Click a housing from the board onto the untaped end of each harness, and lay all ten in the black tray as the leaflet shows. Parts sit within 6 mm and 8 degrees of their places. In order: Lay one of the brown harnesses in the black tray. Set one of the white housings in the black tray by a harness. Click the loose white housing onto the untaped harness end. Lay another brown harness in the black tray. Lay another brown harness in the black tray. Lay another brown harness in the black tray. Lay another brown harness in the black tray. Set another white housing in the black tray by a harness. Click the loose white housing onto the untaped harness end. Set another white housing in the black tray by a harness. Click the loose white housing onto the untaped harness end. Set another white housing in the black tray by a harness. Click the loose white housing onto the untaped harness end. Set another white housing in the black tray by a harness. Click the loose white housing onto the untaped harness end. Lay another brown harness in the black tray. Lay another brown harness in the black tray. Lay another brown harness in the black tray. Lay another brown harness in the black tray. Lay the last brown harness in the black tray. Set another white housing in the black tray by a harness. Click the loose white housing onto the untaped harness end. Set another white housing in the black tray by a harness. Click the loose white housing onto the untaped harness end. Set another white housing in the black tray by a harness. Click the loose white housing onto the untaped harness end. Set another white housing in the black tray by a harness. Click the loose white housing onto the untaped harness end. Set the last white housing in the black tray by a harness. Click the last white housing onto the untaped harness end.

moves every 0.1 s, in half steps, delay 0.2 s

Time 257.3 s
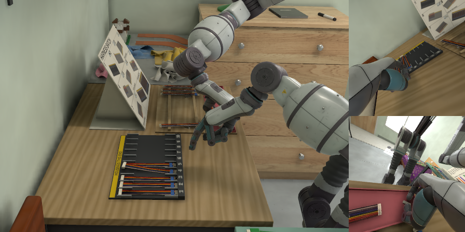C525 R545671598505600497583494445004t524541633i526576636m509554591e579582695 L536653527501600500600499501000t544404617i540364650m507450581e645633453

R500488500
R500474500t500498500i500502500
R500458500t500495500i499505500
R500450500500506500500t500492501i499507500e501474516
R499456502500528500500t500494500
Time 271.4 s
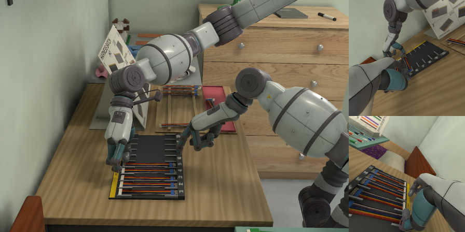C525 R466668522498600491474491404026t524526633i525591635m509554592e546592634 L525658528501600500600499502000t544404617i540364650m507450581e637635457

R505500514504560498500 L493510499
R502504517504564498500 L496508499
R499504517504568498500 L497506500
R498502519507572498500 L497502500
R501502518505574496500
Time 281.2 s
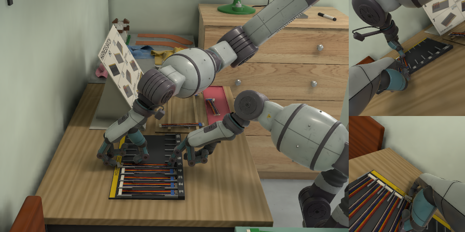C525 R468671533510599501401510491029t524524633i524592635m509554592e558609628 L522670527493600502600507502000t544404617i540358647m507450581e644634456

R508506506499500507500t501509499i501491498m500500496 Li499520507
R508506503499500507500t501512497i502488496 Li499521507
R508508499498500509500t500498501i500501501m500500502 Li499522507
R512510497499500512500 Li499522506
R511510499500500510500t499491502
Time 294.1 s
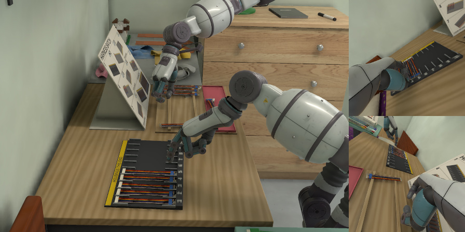C525 R496660633499600498456497410011t524536633i526581636m509554593e598569714 L520653511501600500600499502000t544404617i540364650m507450581e636628444

R507502609498470499500e506496505
R506502603498472499500e502496501
R506508591498474499500e495500496
R505520559500482497500
R501526528
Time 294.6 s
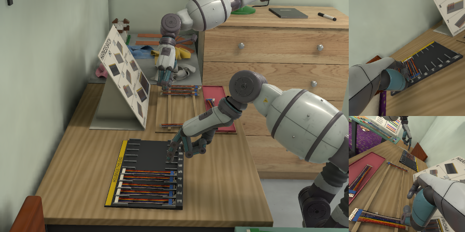C525 R498660658499600495479495402011t524536633i526581636m509554593e600568715 L520653511501600500600499502000t544404617i540364650m507450581e636628444

R500522510501498498500
R499510507
R500504503
R502504501
hold
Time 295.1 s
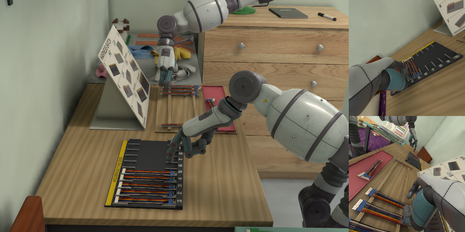C525 R498664666500600495487495401011t524536633i526581636m509554593e599570714 L520653511501600500600499502000t544404617i540364650m507450581e636628444

hold
hold
R500500500500498500500
hold
R501508498
R504520495
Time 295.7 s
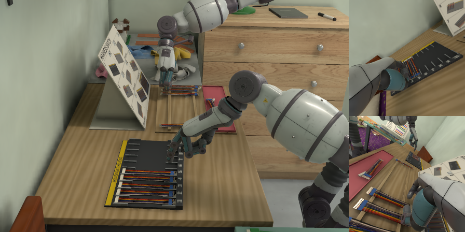C525 R498665667500600495487495401011t524536633i526581636m509554593e599570714 L520653511501600500600499502000t544404617i540364650m507450581e636628444

R504528495
R502526497
R500518500
R502512501
hold
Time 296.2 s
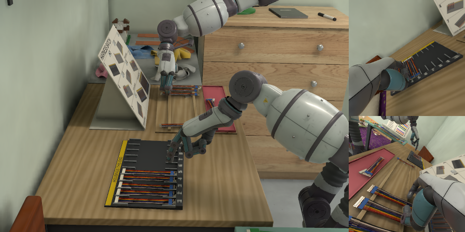C525 R499670666500600495487495401011t524536633i526581636m509554593e598573712 L520653511501600500600499502000t544404617i540364650m507450581e636628444

hold
hold
Rt500502501i500497500
Rt500504501i501495500
Rt500504501i501495500
Rt500499501i500498500
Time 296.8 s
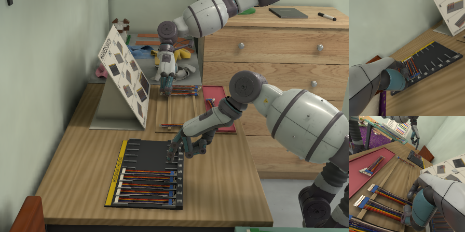C525 R499670666500600495487495401009t524538633i526579635m509554593e598573712 L520653511501600500600499502000t544404617i540364650m507450581e636628444

Rt500501499i500496498m500500499
Rt501506497i501492496m500500496
Rt501511495i502488494
Rm500500496
Rt501512495m500500496
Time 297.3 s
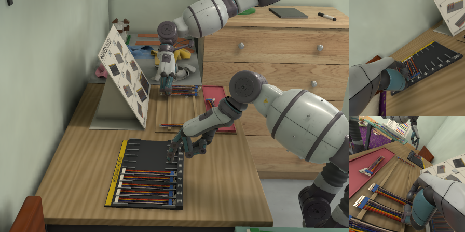C525 R499670666500600495487495401007t524538633i526578635m509554591e598573712 L520653511501600500600499502000t544404617i540364650m507450581e636628444

Rm500500496
Rm500500496
hold
Rm500500496
R502500501
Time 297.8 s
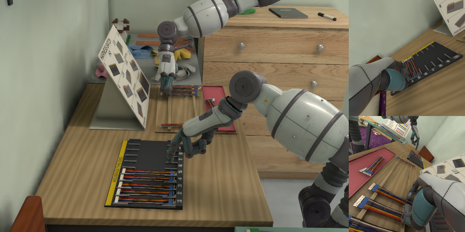C525 R499670666500600495487495401007t524539633i526578635m509554585e598573712 L520653511501600500600499502000t544404617i540364650m507450581e636628444

R502480501m500500497
R500456500m500501498
R498432499e508464519
R500428490e505464519
R493436469e499474512
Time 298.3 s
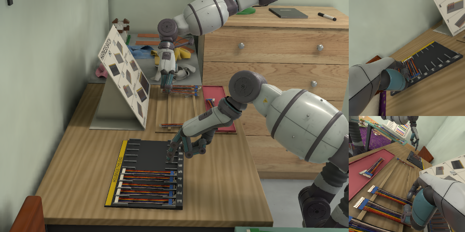C525 R499666666500600495487495401007t524538633i526577635m509555580e599571714 L520653511501600500600499502000t544404617i540364650m507450581e636628444

R490456441
R481476414
R480494396
R480502388e459522471
R480500388e456520468
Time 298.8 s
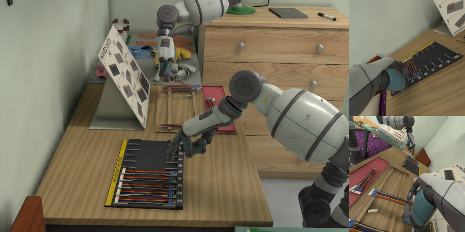C525 R497652655500600495487495401008t524538633i526577635m509555579e598566715 L520653511501600500600499502000t544404617i540364650m507450581e636628444

R479500390e454522464
R480502388e453526463
R480500388e452524460
R480500388e450524456
R479498390e451522452
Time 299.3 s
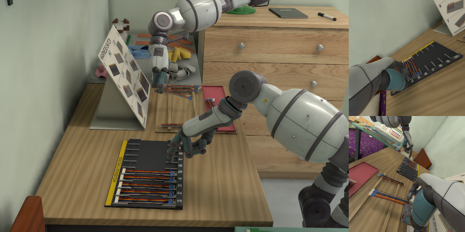C525 R492652626500600495488495401008t524538633i526577635m509555579e586572706 L520653511501600500600499502000t544404617i540364650m507450581e636628444

R480502388e449524448
R479500390e449522445
R480502388e449520442
R480500388e448520440
R480498388e449518435
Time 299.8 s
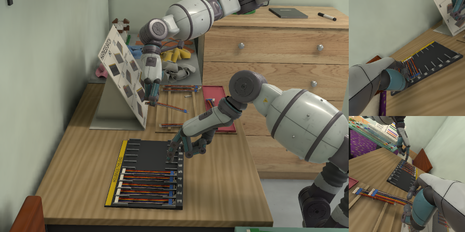C525 R486652597500600495488495401008t524538633i526577635m509555579e573578693 L520653511501600500600499502000t544404617i540364650m507450581e636628444

R481502391e452518432
R479498390e451514429
R480500388e452514425
R480502388e453512420
R477500389e455510417
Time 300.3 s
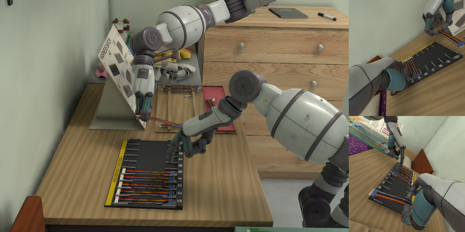C525 R481652568500600495487495401008t524538633i526577635m509555579e559583676 L520653511501600500600499502000t544404617i540364650m507450581e636628444

R479500390e459508415
R483506395e464510416
R484512409e472510425
R490522444e486512449
R496526476e500512474
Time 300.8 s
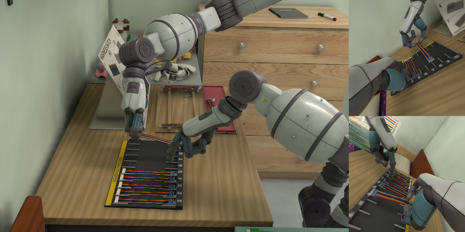C525 R476653540500600495488495401008t524538633i526577635m509555579e548585653 L520653511501600500600499502000t544404617i540364650m507450581e636628444

R498522496e505510491
R501514498e502508497
R500506500e501502498
hold
hold
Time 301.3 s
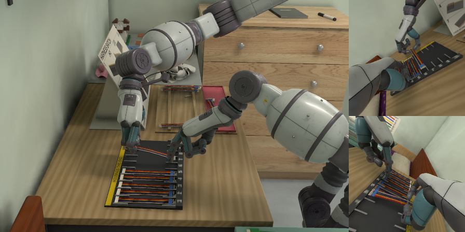C525 R474658532500600495487495401008t524538633i526577635m509555579e546588645 L520653511501600500600499502000t544404617i540364650m507450581e636628444

R501504498
R500502500
hold
hold
R500516497500502500500
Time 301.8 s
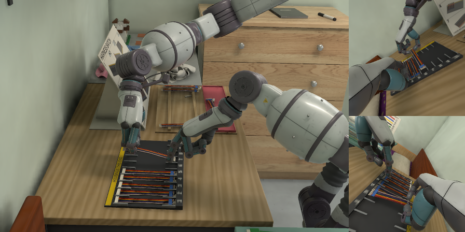C525 R474658532500600495488495401008t524538633i526577635m509555579e546588645 L520653511501600500600499502000t544404617i540364650m507450581e636628444

R501532496
R501542496
R500538497
R500534500
R502530501
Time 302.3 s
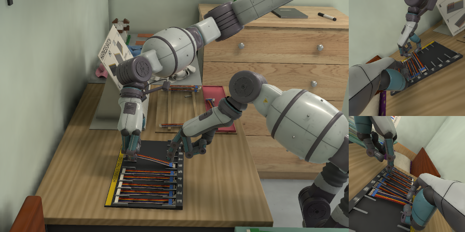C525 R474665531500600495487495401008t524538633i526577635m509555579e547590643 L520653511501600500600499502000t544404617i540364650m507450581e636628444

R500520500
R498510499t501510496i501491497m500500499
Rt500503499i500497499m500500499
Rt500499500i500501500m500500501
Rm500500501
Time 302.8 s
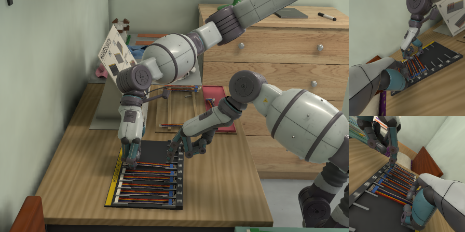C525 R474670531500600495487495401007t524539633i526577636m509555579e549593641 L520653511501600500600499502000t544404617i540364650m507450581e636628444

Rt500498500
Rt500498500i500502500m500499503
Rm500499507
Rm500499509
Rm500500508
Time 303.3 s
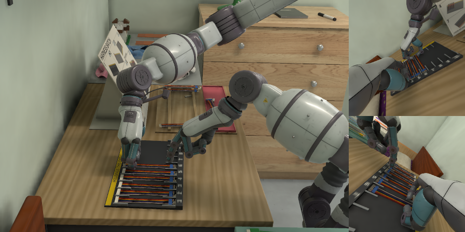C525 R474670531500600495487495401010t524537633i526579635m509555581e549593641 L520653511501600500600499502000t544404617i540364650m507450581e636628444

Rm500500506
hold
Rm500500502
hold
R500498500
R500488500
R500474503
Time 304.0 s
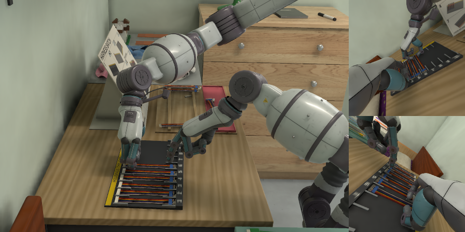C525 R474670531500600495487495401011t524536633i526580635m509554592e549593641 L520653511501600500600499502000t544404617i540364650m507450581e636628444

R501456508e492478524
R504448521e495474536
R509462557e509480560
R516486591e527490579
R519500613e537496589
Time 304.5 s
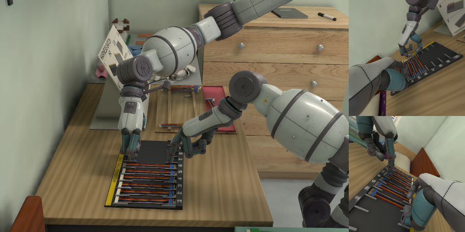C525 R475662533499600495487495401011t524536633i526580635m509554592e547589646 L520653511501600500600499502000t544404617i540364650m507450581e636628444

R519500616e541494587
R519500616e543490584
R519502613e545488578
R519500613e546488574
R519500613e546486571
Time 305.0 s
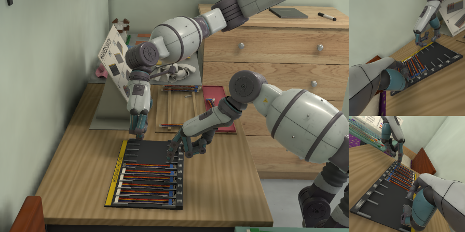C525 R479660560499600495487495401011t524536633i526580635m509554592e557587668 L520653511501600500600499502000t544404617i540364650m507450581e636628444

R520502614500498497500e546484568
R519500613e547482564
R519500613e549482561
R519500613e550480556
R519502613e548480552
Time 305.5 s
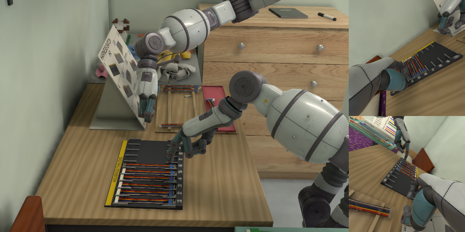C525 R484660589500600495487495401011t524536633i526580635m509554592e569583687 L520653511501600500600499502000t544404617i540364650m507450581e636628444

R519500613e546478551
R520504612e546478546
R517500612e545478543
R517498615e543476539
R520504614501498498500e542480538
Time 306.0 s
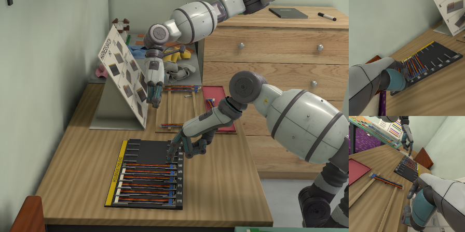C525 R489661618500600494487495401011t524536633i526580635m509554593e582578701 L520654511501600500600499502000t544404617i540364650m507450581e636628444

R519498613e537478534
R520500612e535478530
R516498613e533478526
R519502613e530480523
R519504609
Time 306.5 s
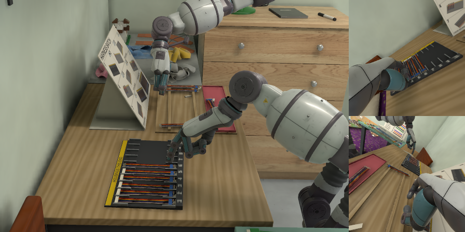C525 R494660648500600494488494401011t524536633i526580635m509554593e593572710 L520653511501600500600499502000t544404617i540364650m507450581e636628444

R516502601
R512510570
R506520538
R503520512
R501512506
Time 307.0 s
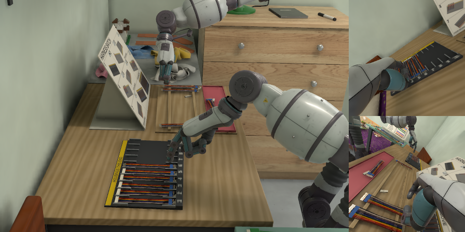C525 R498661674500600494488494401011t524536633i526580635m509554592e600568715 L520653511501600500600499502000t544404617i540364650m507450581e636628444

R500506503
hold
hold
hold
hold
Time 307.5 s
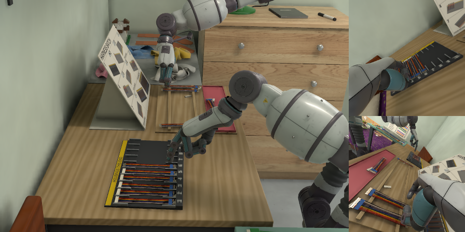C525 R498664676500600495488495401011t524536633i526580635m509554593e599570714 L520653511501600500600499502000t544404617i540364650m507450581e636628444

hold
R504514498
R508526496
R508532496
R503524500
R500518500
R500510500
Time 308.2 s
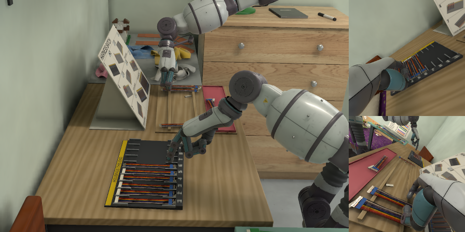C525 R499669676500600495488495401011t524536633i526580635m509554593e600572713 L520653511501600500600499502000t544404617i540364650m507450581e636628444

hold
Rt500501501i500498500
Rt500504501i500495500
hold
Rt500498501i500499500
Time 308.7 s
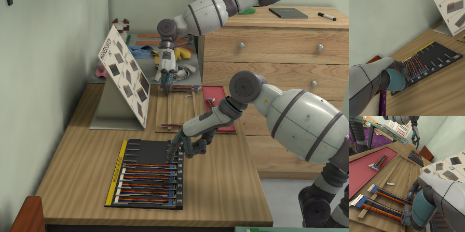C525 R499670676500600495488495401008t524538633i526579635m509554592e599573713 L520653511501600500600499502000t544404617i540364650m507450581e636628444

Rt501503498i501496497m500500499
Rt501508496i502491495m500500496
Rt501511495i502488494
Rm500500496
Rt501512496m500500496
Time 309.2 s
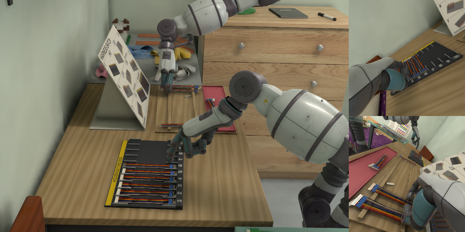C525 R499670676500600495488495401007t524538632i526578635m509554590e599573713 L520653511501600500600499502000t544404617i540364650m507450581e636628444

Rm500500496
Rm500500496
R500502500
R501484498m500500496e502486507
R501460498e507474513
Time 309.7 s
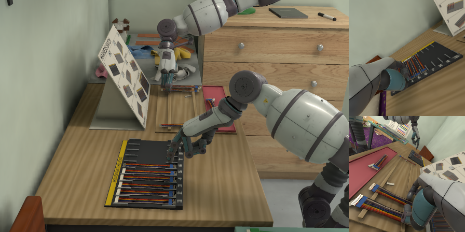C525 R499670676500600495488495401007t524538633i526578635m509554584e599573713 L520653511501600500600499502000t544404617i540364650m507450581e636628444

R498434499e511464519
R501426496t501512494i502488495m500501498
R499436472
R497452445
R495476412
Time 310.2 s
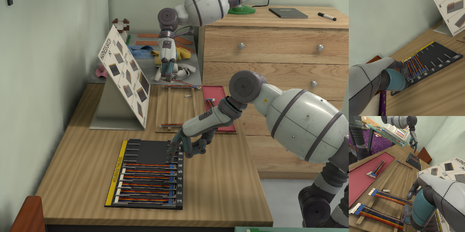C525 R499657675500600495488495401007t524538634i526577635m509555580e601566716 L520653511501600500600499502000t544404617i540364650m507450581e636628444

R494490394
R496500385e477514484
R496500385e472512484
R496500385
R496502385
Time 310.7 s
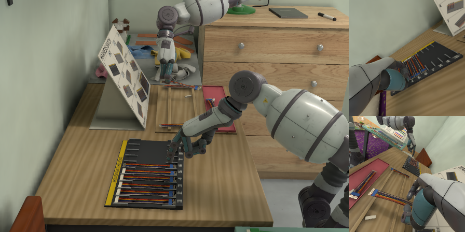C525 R498652647500600495488495401008t524538634i526577636m509555579e597567714 L520653511501600500600499502000t544404617i540364650m507450581e636628444

R491498387499502502500
R491500387e459522468
R490500386e454522462
R484500387e450524456
R481500387e447526451
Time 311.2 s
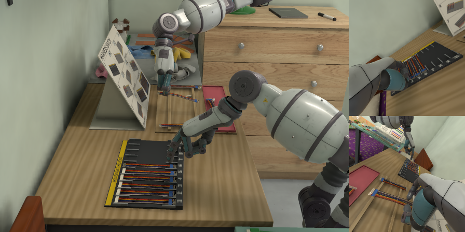C525 R497652621500600495487495401008t524538634i526577636m509555579e589572708 L520653511501600500600499502000t544404617i540364650m507450581e636628444

R480504388e445528447
R475498389e443526443
R472500390e442524437
R469500390e442522432
R469500390e442520427
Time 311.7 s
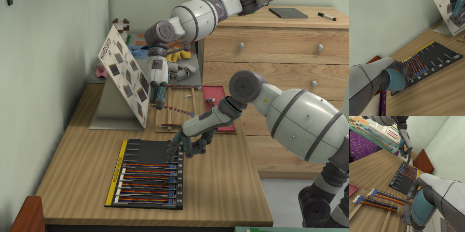C525 R491652591500600495487495401008t524538634i526577636m509555579e575579695 L520653511501600500600499502000t544404617i540364650m507450581e636628444

R468500391e443518423
R465500392e444516419
R463500391e447514415
R465502392e449512412
R467504396e453510413
